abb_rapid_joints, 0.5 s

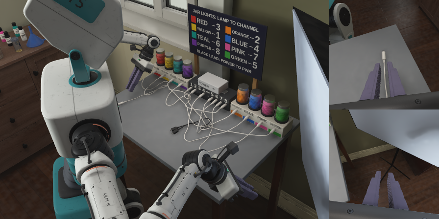R joints 103 88 -108 134 55 -60 -124, 471 -350 952, 65 0 -76, 0 -100 0, 17. L joints 80 82 -99 88 105 -106 23, 242 484 853, -60 -19 -78, -30 95 0, 16. Torso joints 344. Base. Camera 120 -908 1801, 16 77 -62, 96 -27 -9
T_ROB_R: MoveAbsJ [103.0,88.0,-107.6,133.7,54.8,-60.1,-124.2], vmax, fine, tool0;
T_ROB_R: g_MoveTo 16.7;
T_ROB_L: MoveAbsJ [80.0,81.7,-99.5,88.0,104.7,-106.4,23.4], vmax, fine, tool0;
T_ROB_L: g_MoveTo 16.4;
Set_torso [344.4];
Set_base [0.0,0.0,0.0];

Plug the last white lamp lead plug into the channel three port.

T_ROB_R: MoveAbsJ [102.9,88.0,-107.7,133.7,54.7,-60.0,-124.2], vmax, fine, tool0;
T_ROB_L: MoveAbsJ [78.7,83.0,-100.0,90.6,104.1,-104.5,23.5], vmax, fine, tool0;
T_ROB_L: g_MoveTo 26.4;
Set_torso [345.2];
Set_base [0.1,0.1,0.0];
